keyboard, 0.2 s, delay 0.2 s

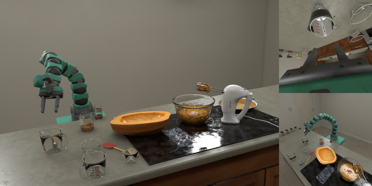R -477 417 1279, -1 75 -67, 100 0 0, 57. Camera 627, -2 27 96, 100 6 0

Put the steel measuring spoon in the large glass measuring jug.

> r8 w4 z3
